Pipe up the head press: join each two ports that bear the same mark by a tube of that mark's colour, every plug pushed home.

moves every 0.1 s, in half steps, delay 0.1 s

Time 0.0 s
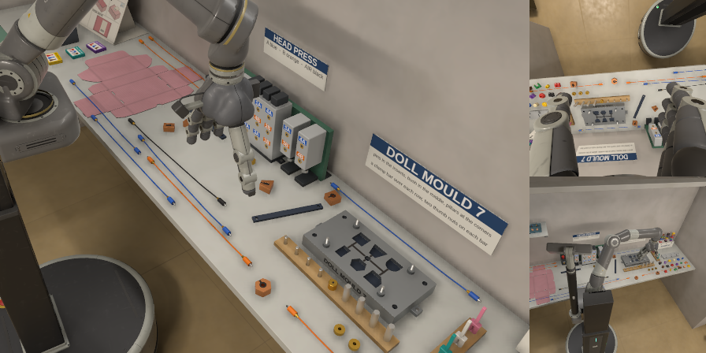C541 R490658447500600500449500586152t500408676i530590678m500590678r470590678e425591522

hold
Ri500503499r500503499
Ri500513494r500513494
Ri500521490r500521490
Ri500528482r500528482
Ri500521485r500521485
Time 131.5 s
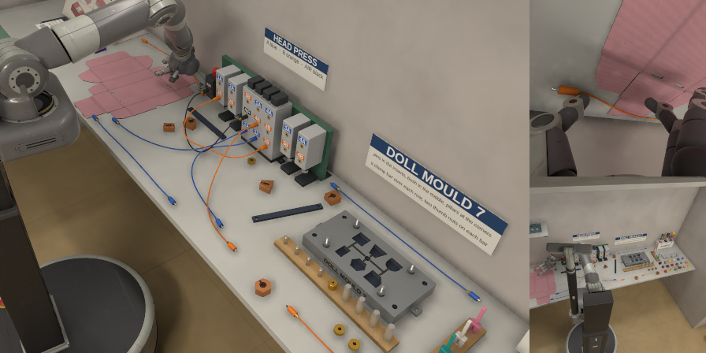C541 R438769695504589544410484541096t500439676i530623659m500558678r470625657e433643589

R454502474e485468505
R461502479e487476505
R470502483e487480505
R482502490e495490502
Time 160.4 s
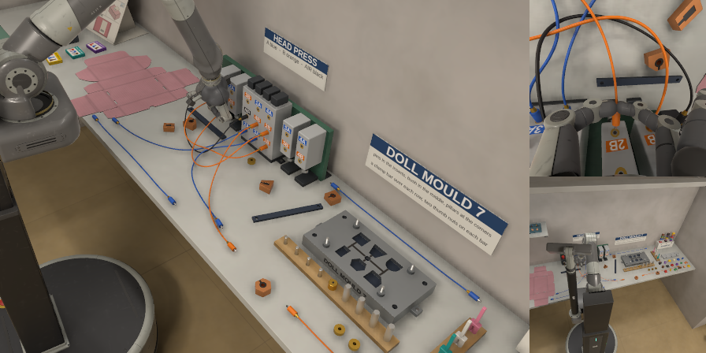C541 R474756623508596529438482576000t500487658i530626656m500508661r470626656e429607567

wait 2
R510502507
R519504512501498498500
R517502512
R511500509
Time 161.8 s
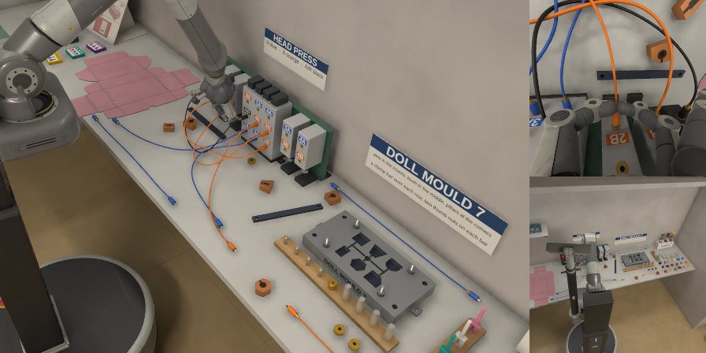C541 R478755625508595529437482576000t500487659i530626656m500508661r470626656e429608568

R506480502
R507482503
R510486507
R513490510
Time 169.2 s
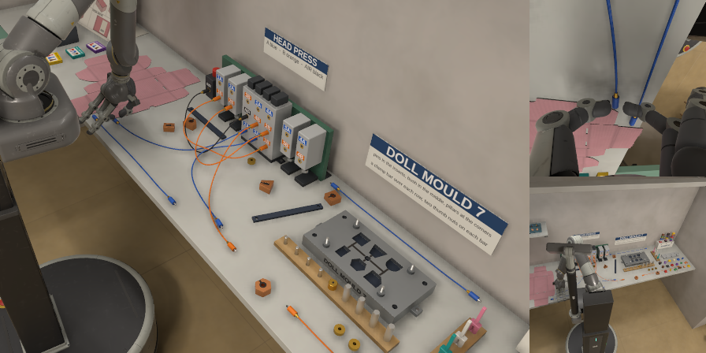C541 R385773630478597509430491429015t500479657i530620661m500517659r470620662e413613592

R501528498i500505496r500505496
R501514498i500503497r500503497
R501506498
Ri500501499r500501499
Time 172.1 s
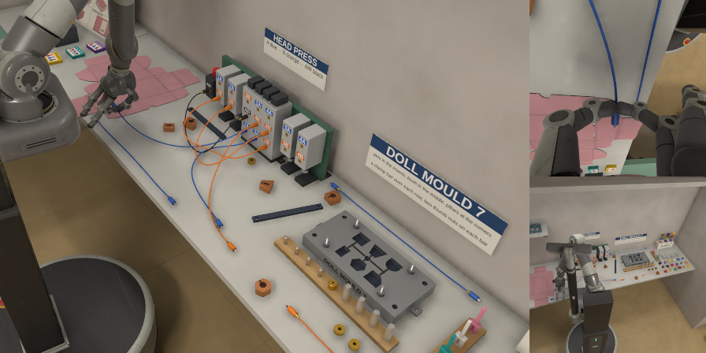C541 R387757630480597512421491439000t500486658i530611668m500507659r470604671e410600581

R564414484498548504500t500507496i500497501m500490494r500501500
R582438476498556504500t500505498i500503497m500493497r500504497e499454426
R591460471500558504500t500503499i500505496m500495498r500508495e507470438
R596476469500558504500i500506496r500510494e514482447
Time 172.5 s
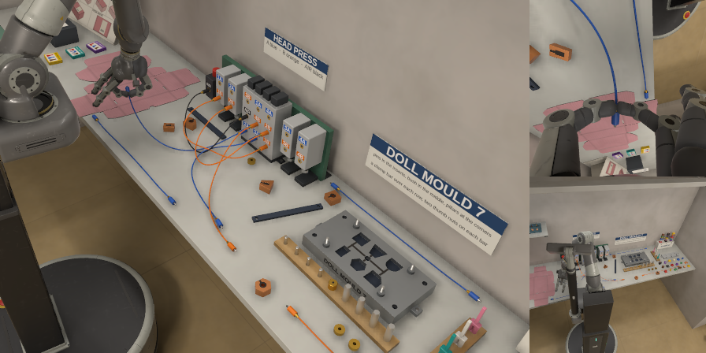C541 R403742626483597519404488475000t500487658i530611667m500508660r470606670e410589564

R597486467500560504500t500504498i500504497m500494497r500509494e514490456
R596490469500560504500i500503498
R595490471501558503500m500493496
R595492471502558501500t500505497m500492495
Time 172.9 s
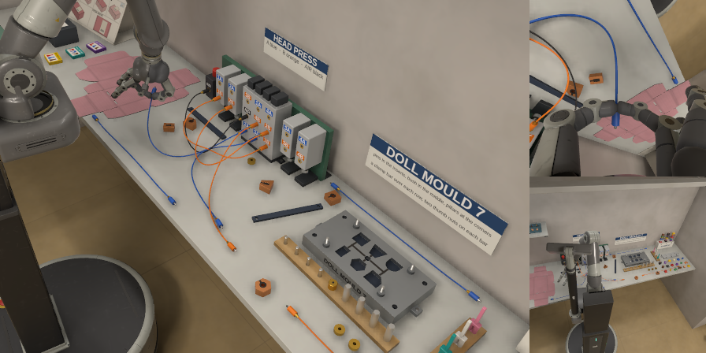C541 R425739619490596525403485520000t500487658i530615665m500508660r470615665e413587555

R596496469502558501500
R593498470501558503500t500506496i500499501m500490494r500499501
R593500475501558503500
R593502481502552501500
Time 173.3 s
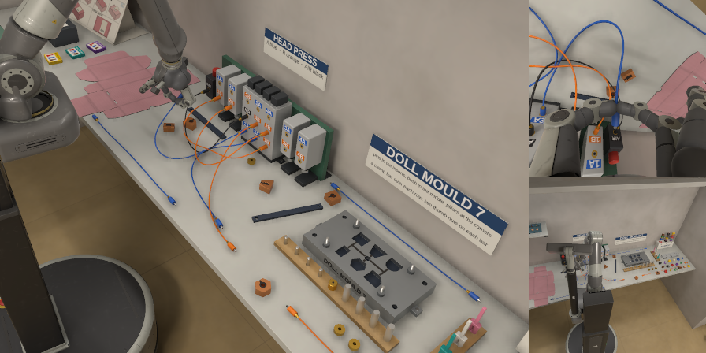C541 R446739613501596529422483560000t500487658i530615665m500508660r470615665e416588552

R593506500503540499500t500508496i500498501m500488493r500498501
R593510522501530498500
R583512540500516500500t500508495i500498501m500487492r500498501e520534545
R568512549
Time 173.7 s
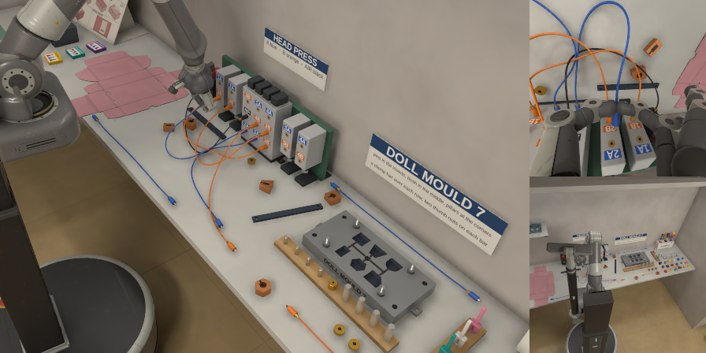C541 R466741616507596529438481576000t500487658i530613666m500508660r470612666e421593557

R550508541t500509495i500498501m500485491r500498502
R534502527t500510494i500497502m500484490r500497502
R517498516i500496503r500496503
Rt500511494i500494504m500483489r500493505
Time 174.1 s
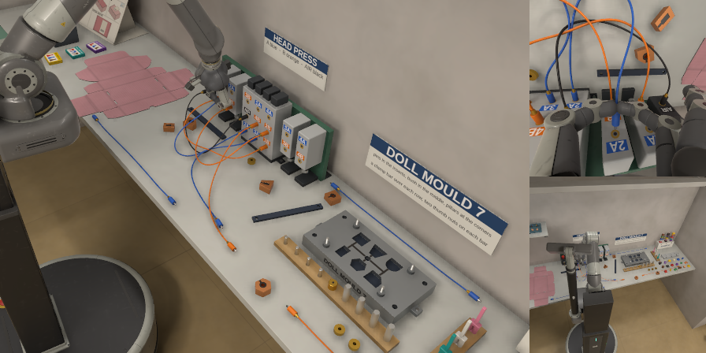C541 R474742623507596528438482576000t500487658i530610668m500508660r470610668e423598562

R500500500501500498500i500492505r500492505
Rt500511493i500492505r500492505
Ri500492504m500482488r500494503
Ri500509494r500509495
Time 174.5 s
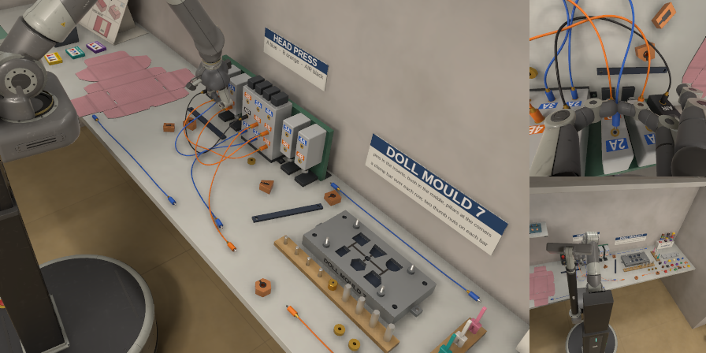C541 R474742623507595529438482576000t500487658i530602673m500508661r470602673e423598562

Ri500520486r500520486
Rr500520486
Ri500515488r500515488
Ri500509492r500509492
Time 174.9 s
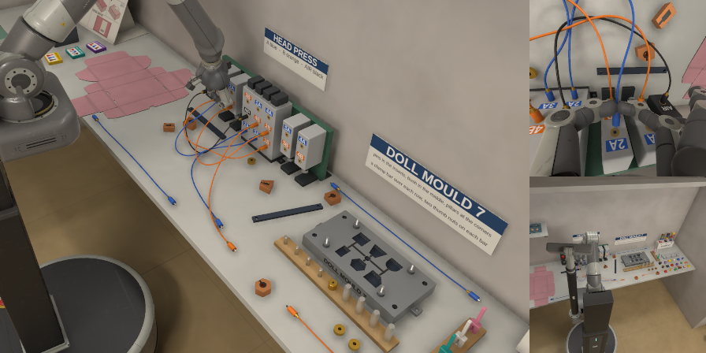C541 R474742623507595529438482576000t500487658i530620660m500508661r470621660e423598562

Ri500506495
hold
hold
hold
hold
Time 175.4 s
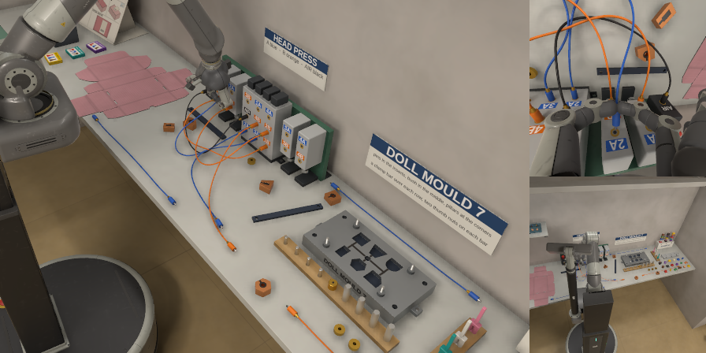C541 R474742623507595529438482576000t500487658i530627655m500508661r470626655e423598562

R508504506
R517506512499502497500
R516504513
R511500511
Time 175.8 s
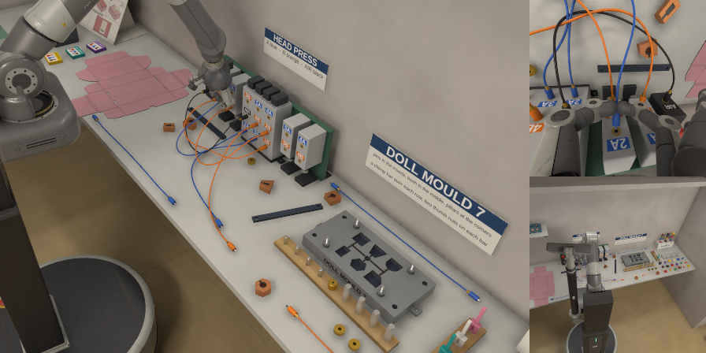C541 R477743625509596528438483577000t500487658i530626655m500508661r470626655e424600564

R508500506
R507498503
R506494502
R504488502
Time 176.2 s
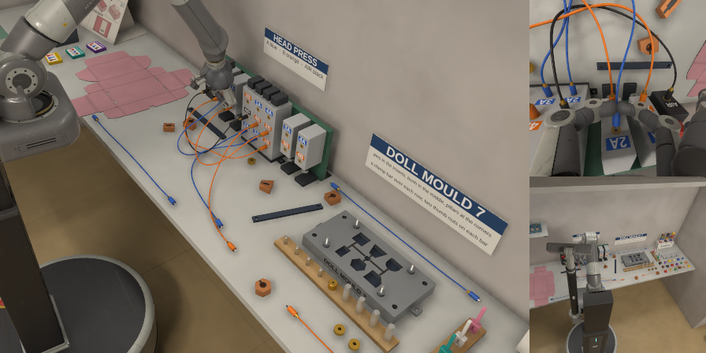C541 R478743626508596528438483577000t500487658i530626655m500508661r470626655e424600565

R503484499
R504484500
R504482500
R504480500
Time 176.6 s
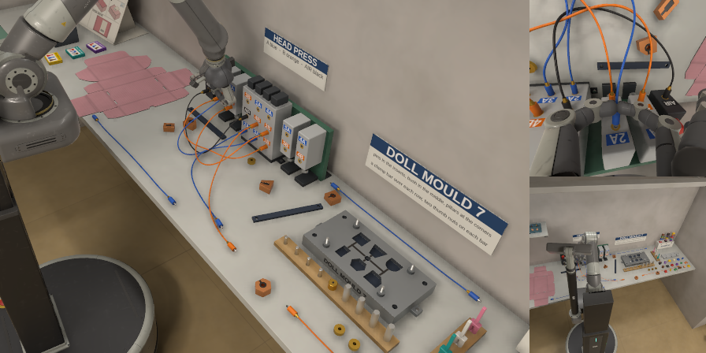C541 R477740625508596528438483577000t500487659i530626655m500508661r470626655e423599564

R506480501
R508482501
R511486505
R514488508
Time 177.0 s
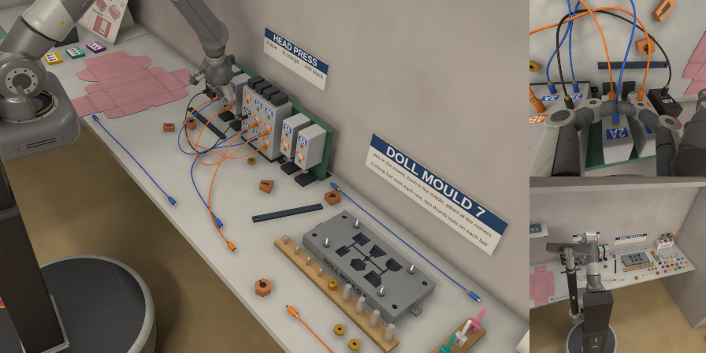C541 R477738625508596528438483577000t500487659i530626655m500508661r470626655e422598564

R516490509
R519490510
R521490513
R522492516
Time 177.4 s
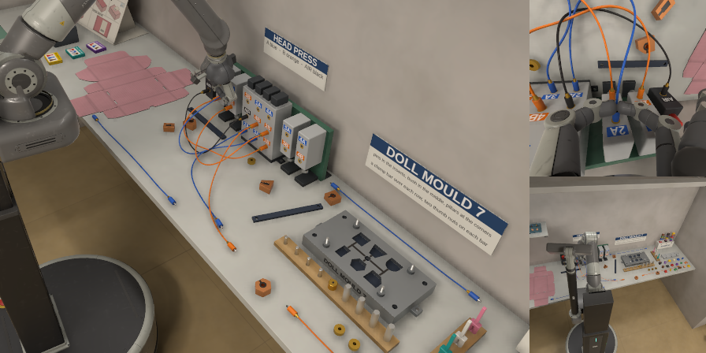C541 R479738626508596528439483577000t500487659i530626655m500508661r470626655e423598564

R518494514
R522492516
hold
hold
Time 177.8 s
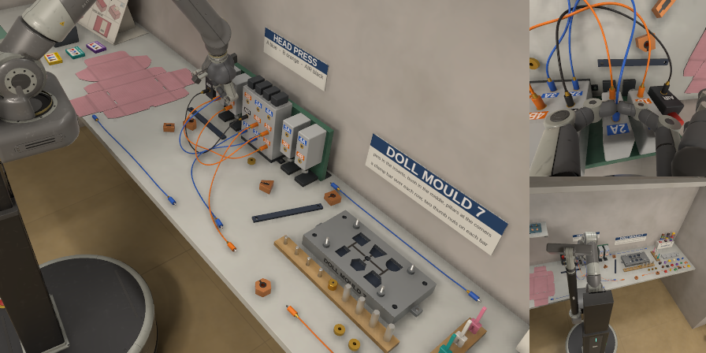C541 R479738626507596527439483577000t500487659i530626655m500508661r470626655e423599565

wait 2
R510494507
R500496500
R499496497
R499496497
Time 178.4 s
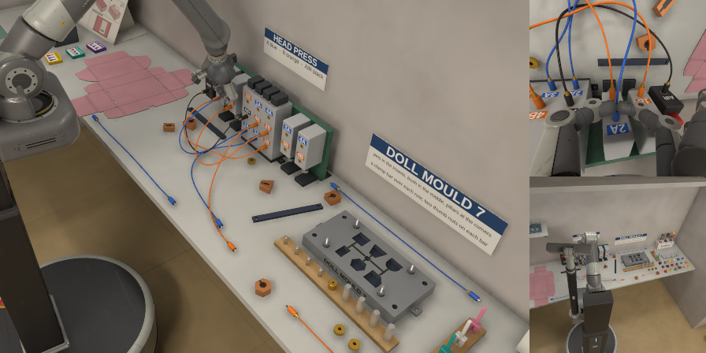C541 R479738626508596528438483577000t500487659i530626655m500508661r470626655e423598564

R499496497
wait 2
Rt500494499i500498502m500509498r500499502
Rt500489500m500515498
Rt500487500m500517498
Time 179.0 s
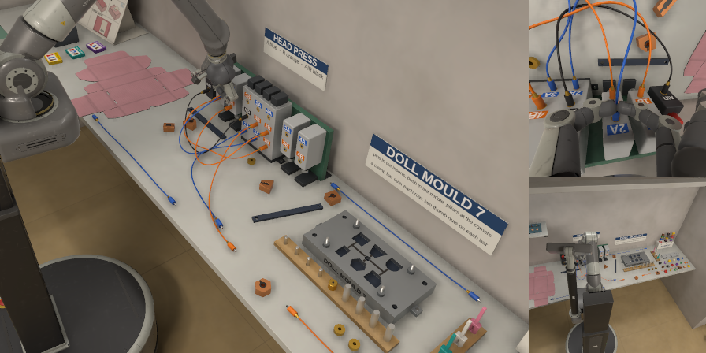C541 R479738626509596528438483577006t500484658i530625656m500513659r470626656e422598563

Rt500492499m500510500
Rt500498500m500502501
Rt500501499m500497501
hold
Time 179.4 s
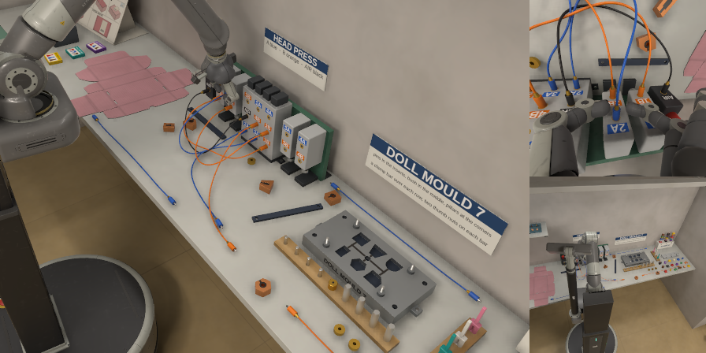C541 R479737625509596528438483577022t500476658i530625657m500522660r470624658e422598563

Rt500501500
R498496499
R496488494
R490480487
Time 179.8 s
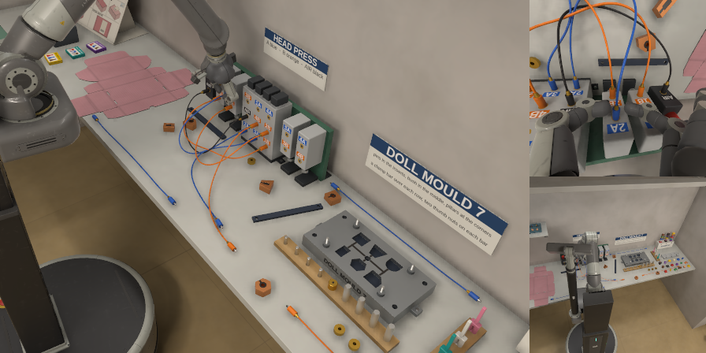C541 R478736625509596528438483577020t500477658i530625657m500520660r470623658e422597563

R480476481
R469474476500498500500
R458474471
R446476468500494500500
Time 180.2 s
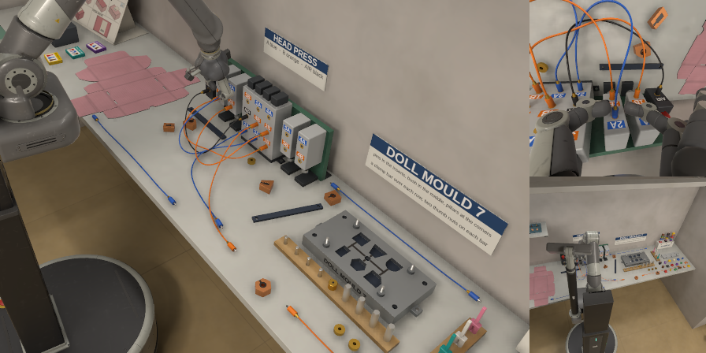C541 R472731620509595529437483576019t500477658i530625657m500520660r470623658e416590558

R433478467497490501500
R424486481497482501500
R419498501498474499500e471480492
R416506514497468501500e479488504
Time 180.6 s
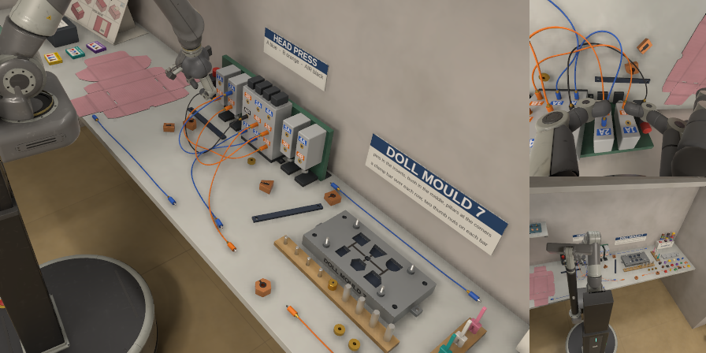C541 R456728616506596529428484567019t500477658i530625657m500520660r470623658e409584553

R416508519497466501500
R416510519498466499500
R415510520498466499500
R415510520498466499500
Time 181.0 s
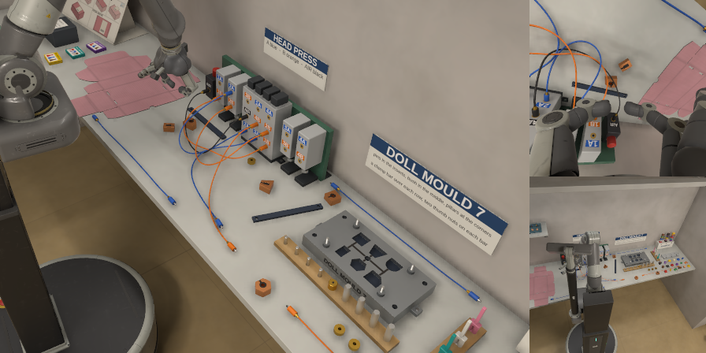C541 R437730620499596527413486547019t500477658i530625657m500520660r470623658e406582555

R417510521498466499500
R415510520498466499500
R415510520498466499500
R414510522498466499500
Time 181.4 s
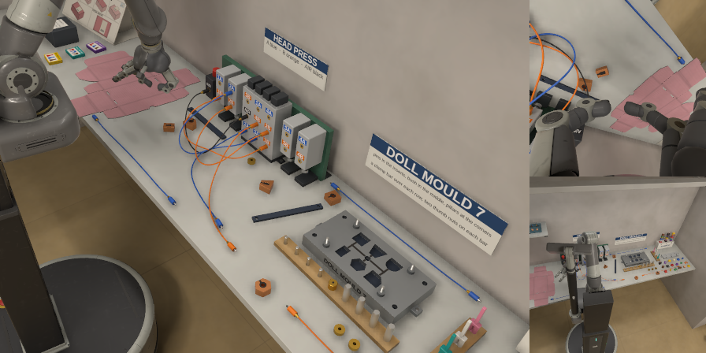C541 R418732625493597525403488522019t500477658i530625657m500520660r470623658e403582558

R415510520498466499500
R415510520498466499500
R417510521499466497500
R417510521499466497500
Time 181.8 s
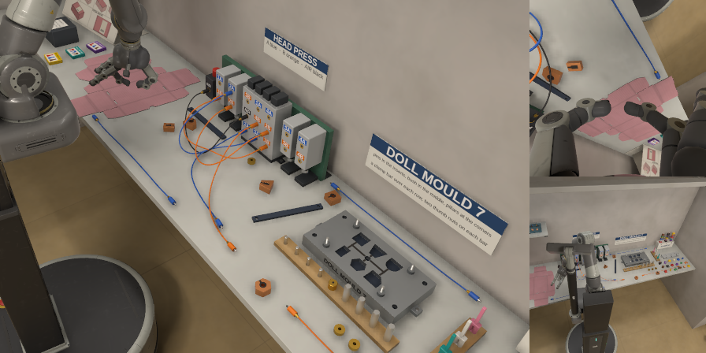C541 R399735629489597521401490497019t500477658i530625657m500520660r470623658e398582565

R415512520500466500500
R417518517500466500500
R421530517501468498500
R428540515501472498500
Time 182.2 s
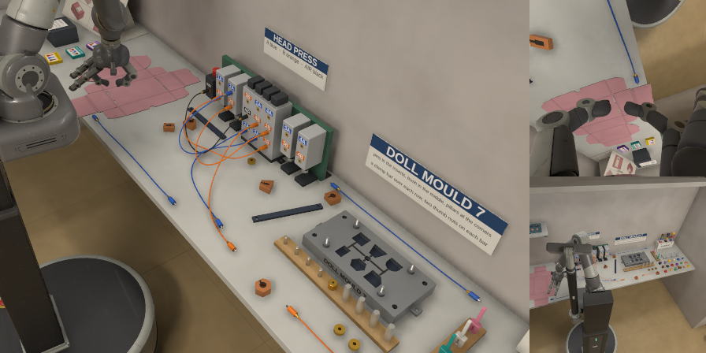C541 R381739633485597518405491471019t500477658i530625657m500520660r470623658e394585573

R436550512498476499500
R449554509500482500500
R459554504500486500500
R469548502500488500500
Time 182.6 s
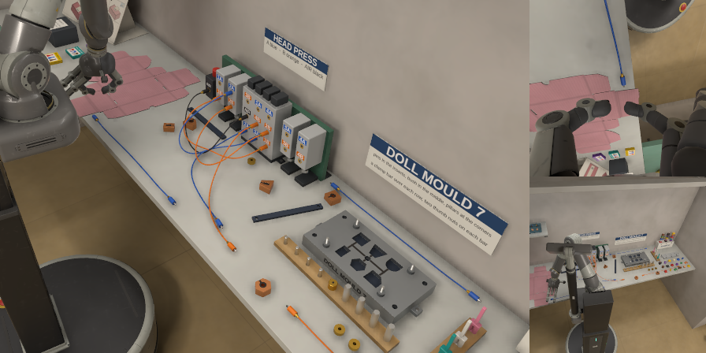C541 R369751635483598515410491457019t500477658i530625657m500520660r470623658e391593586

R475540502501490498500
R484526502
R494510499500498500500
hold
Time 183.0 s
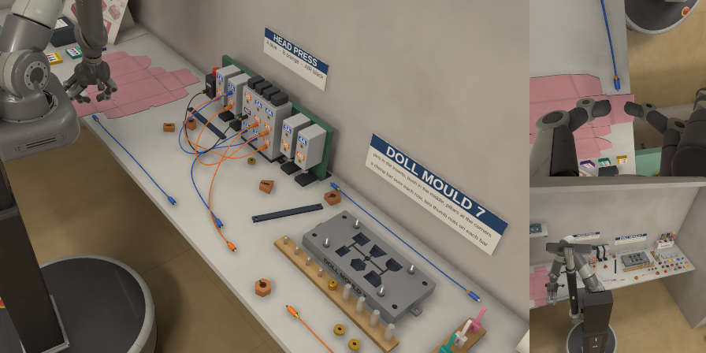C541 R365757636483598514412492453019t500477658i530625657m500520660r470623658e390597592

hold
hold
R501532492502500501500
R504564484
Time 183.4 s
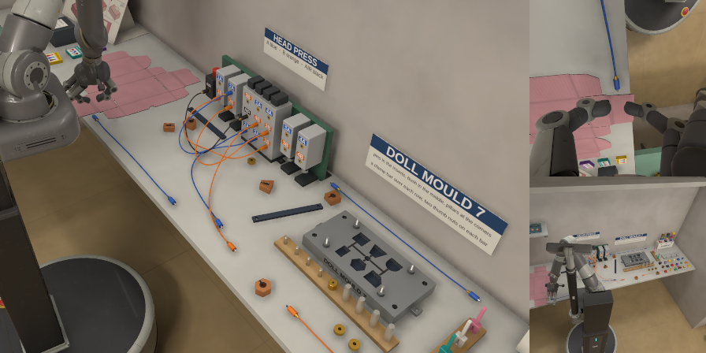C541 R365759635483598514412492453019t500477658i530625657m500520660r470623658e391599593

R504574484
R504564491
R502548494
R503534497
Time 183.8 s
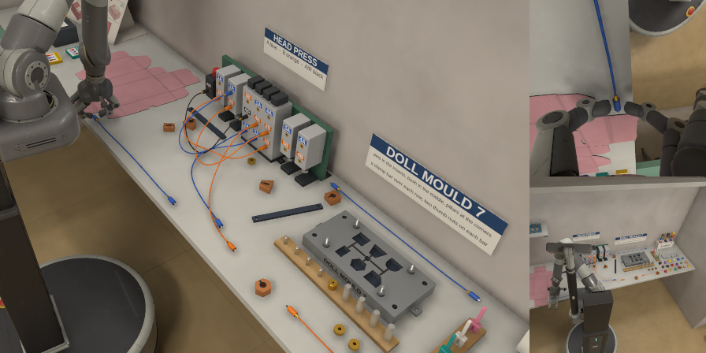C541 R366773633483597514412491453019t500477658i530625657m500520660r470623658e393610602

R501522498
R499512497
R498506499
hold
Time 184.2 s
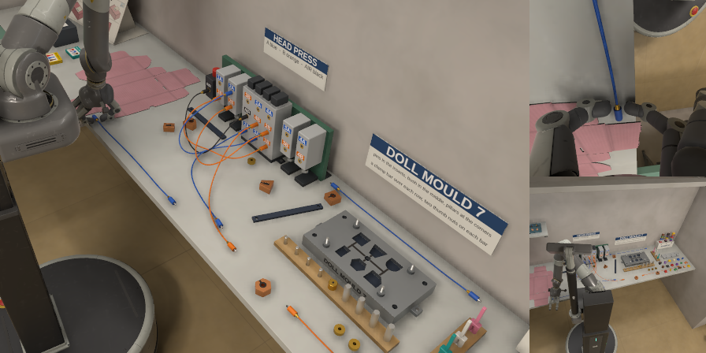C541 R366776633483597515412492453019t500478657i530625657m500520660r470623658e392613604

Rt500499502
hold
Rt500502502m500496500
Rt500503501m500495500
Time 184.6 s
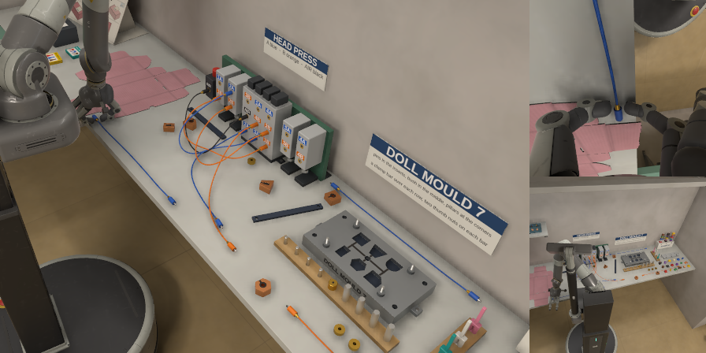C541 R366776633483597515412492453018t500478657i530625657m500520660r470623658e392613604

Rm500495500
R499504497499498502500t500503501m500495500
Rm500495500
Rt500502501m500495500
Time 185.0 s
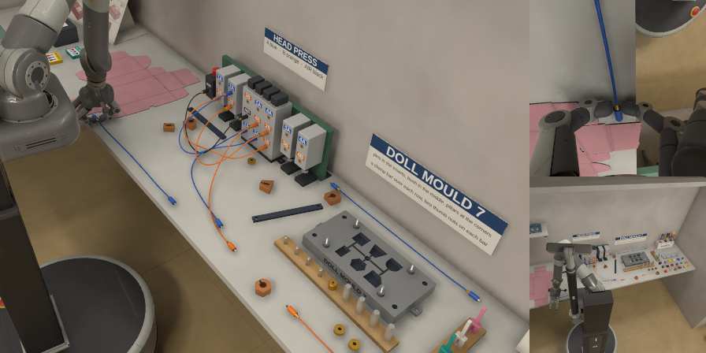C541 R367776633483597515413492452008t500482657i530625657m500513660r470623658e393613604

Rt500503501m500495500
Rt500500501m500495500
Rt500506497i500497503m500488493r500499500
Rt500514492i500493506m500477483r500496503
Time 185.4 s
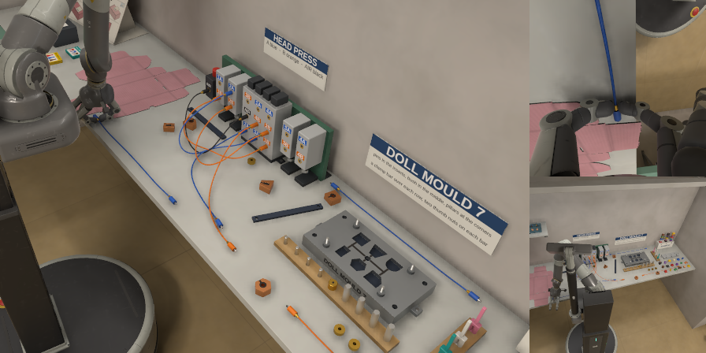C541 R366776633483597515413492452004t500482657i530624657m500509660r470623659e393613604

Rt500521486m500469473r500493506
Rt500521487i500492506m500471477r500493506
R498502499t500519489i500492506m500473480r500494504
Rt500516491i500492506m500475483r500495504
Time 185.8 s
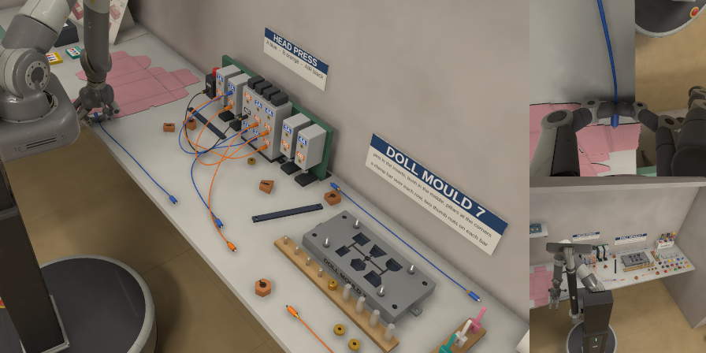C541 R366777633483597515413492452000t500486656i530615664m500506658r470613667e393613604

Rt500514492i500492505m500477485
Rt500513494i500493505m500480488r500497502
Rt500511495i500496503m500483490r500500499
Rt500509496i500497502m500486492r500502498
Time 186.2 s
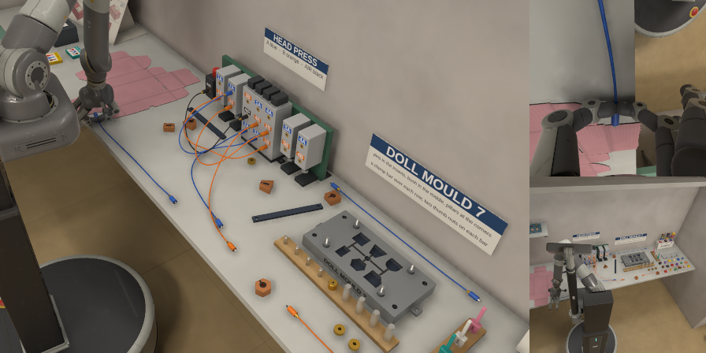C541 R366776633483597515413492452000t500486656i530607670m500507659r470608670e393613604

R500500500t500507497i500502498m500489494r500502498
R500484500t500504498i500505496m500492496r500501499
R499460502t500503499m500496498r500502499
R506424502i500506496m500495498r500504498
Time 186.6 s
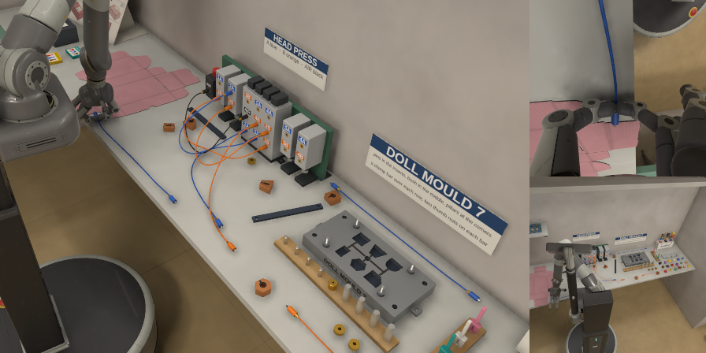C541 R366772633483597515413492452000t500485657i530610668m500507660r470611668e393609601

R512400503t500503499
R524388504500502500500i500503498r500502499e504416415
R535388510500508500500t500504498m500494497r500504496e501422411
R542406529499522502500r500504497e497444431
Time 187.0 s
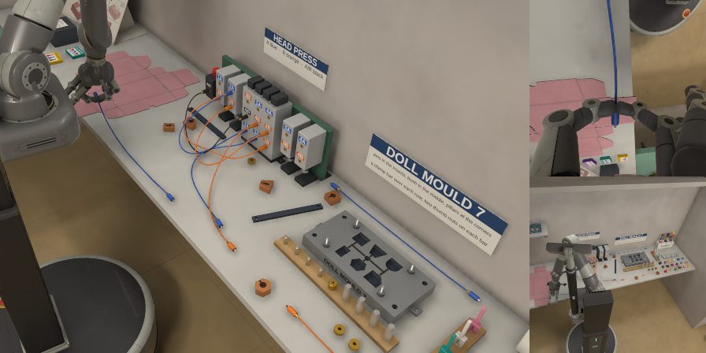C541 R371749634484597516411492454000t500485658i530614666m500507660r470615665e393592584

R548432551499536502500t500505498m500493496
R547462572499548502500m500492495
R551484580502558501500t500506497m500491495
R565494562502562501500
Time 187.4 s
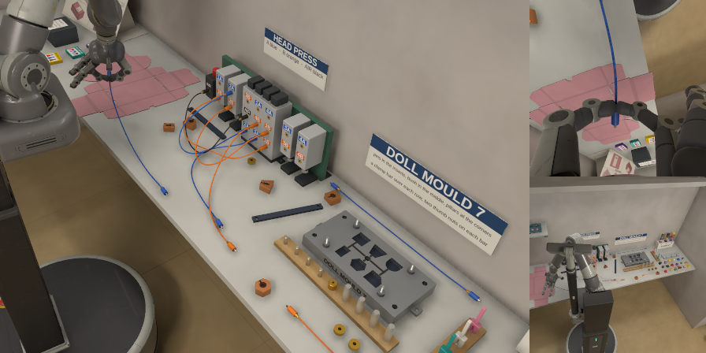C541 R382739648489597521401491488000t500486658i530614665m500507660r470618663e389588581

R580498536502562501500t500507497i500499500m500489494
R597500502503560499500t500507496i500499501m500489493
R609500474503556499500t500508496m500488493
R609498453503550499500t500508495i500499501m500487492r500499500
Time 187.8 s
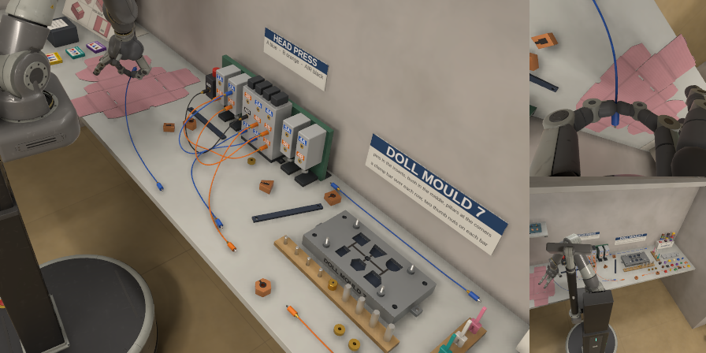C541 R402739650499597525406490533000t500486658i530614666m500507660r470618663e389589582

R608498440501544498500t500509495i500498501m500486491
R604500433501538498500i500498501m500485491
R601500432501536498500m500486492r500502498
R602500428501534498500t500506496m500490494e526496474
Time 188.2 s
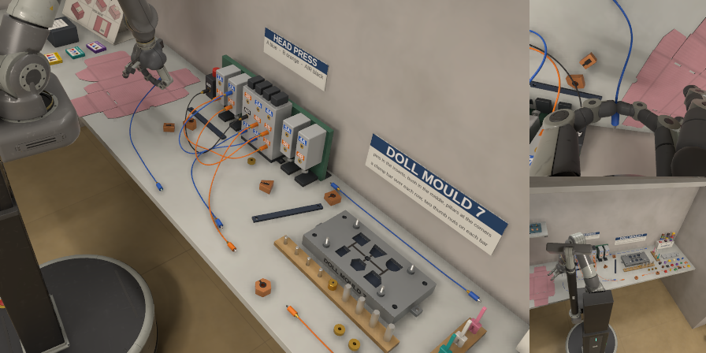C541 R426739636507597525421490560000t500486658i530611667m500507660r470612667e396587575

R604500435501534498500t500504498i500502499m500494497r500506495e526500479
R606504460498530499500i500503498r500507494
R609510490498522499500i500503498r500508494
R599514523501512498500i500501499m500493496r500506495
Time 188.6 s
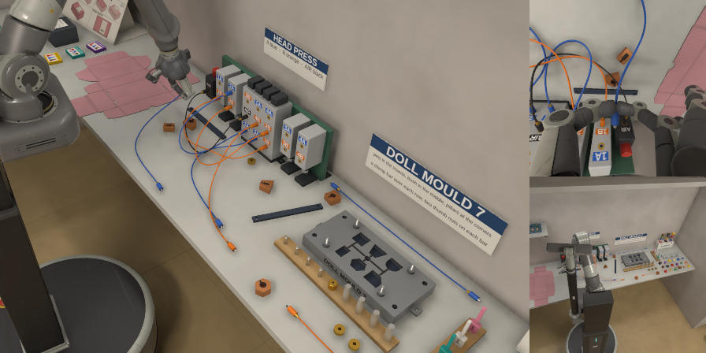C541 R449740627512597522436491576000t500486658i530614666m500507661r470613667e404590573

R579514544501504498500t500505497i500499501m500492495
R556508543t500506497i500498501m500491495r500501499
R536502533m500490494r500497502
R517498516t500507496r500495503
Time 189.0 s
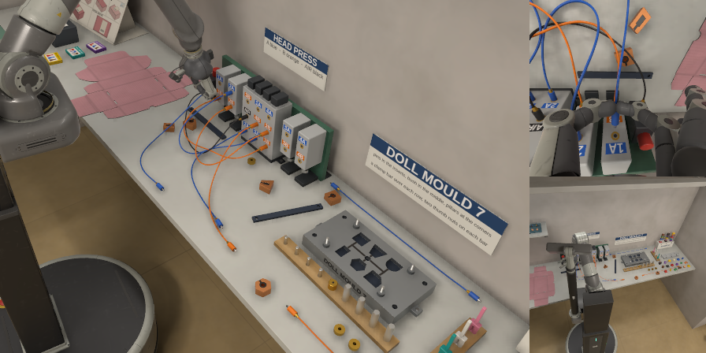C541 R463742636513597522437491577000t500486658i530612666m500507661r470617663e410597578

R505498504i500499501m500489493
R498500499500500500500i500496503m500488493r500494504
Rt500508495i500494504m500487492r500494504
R500500500i500493504r500494504
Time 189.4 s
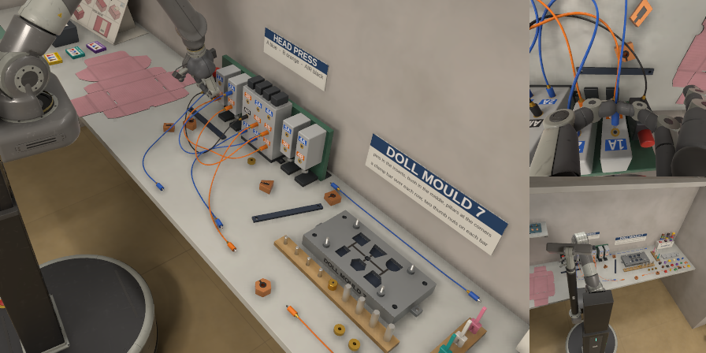C541 R464742636513597522437491577000t500486658i530609669m500506661r470610668e410597578

Rt500509495i500508494r500509494
Ri500518487r500517487
Ri500517488r500517487
Ri500512490m500486491
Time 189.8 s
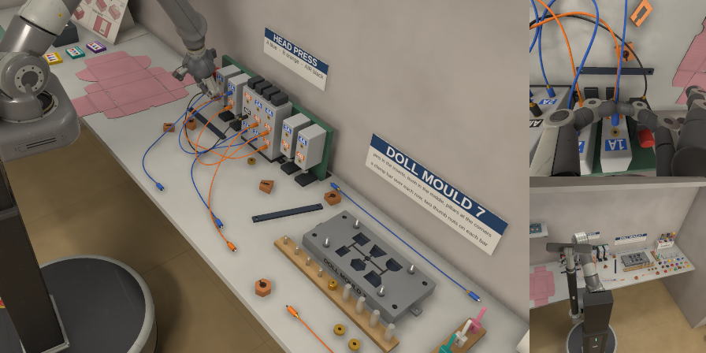C541 R464742636513597522437491577000t500486658i530622660m500507661r470622660e410598578

Rr500505496
Ri500502498
Ri500503497
hold
hold
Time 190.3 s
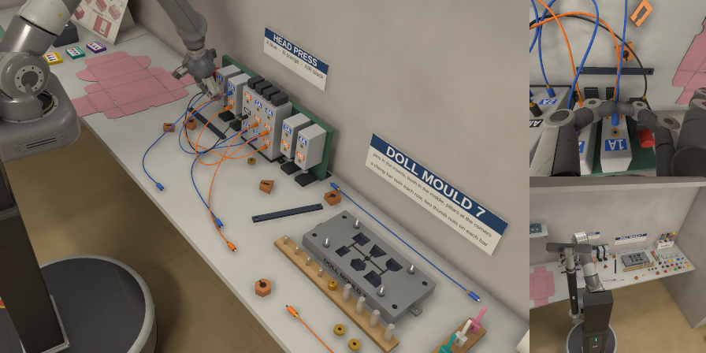C541 R464742636513597522437491577000t500486658i530624658m500507661r470626656e410597578

hold
R509502508
R517502516
R516502513
R509500508
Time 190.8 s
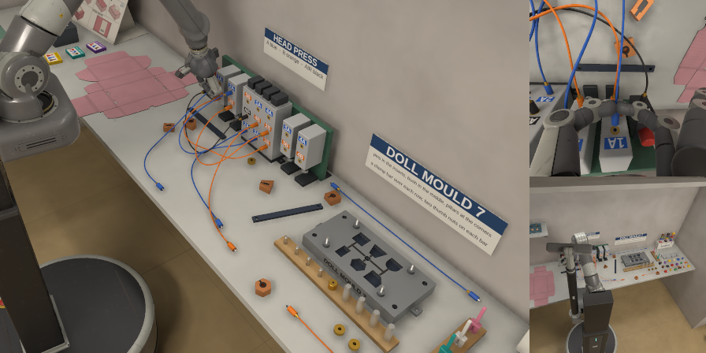C541 R466742639513597522437491577000t500486658i530624658m500507661r470626656e411599579

R507498505
R508498506501500498500
R507494505
R503488503
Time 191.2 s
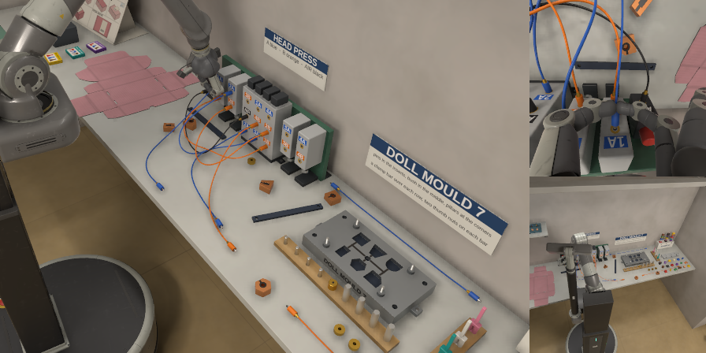C541 R467742639513597522437491577000t500486658i530624658m500507661r470626656e412600580

R504484502
R504484502
R506484502
R506482502
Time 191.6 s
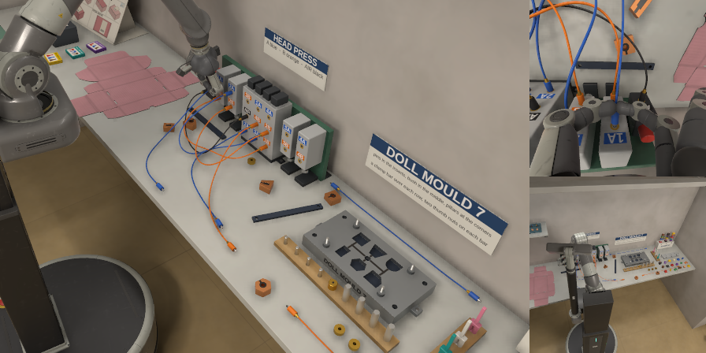C541 R466740639513597522437491577000t500486659i530624658m500507661r470626656e411599579

R507480503
R509482504
R512486507
R516488509
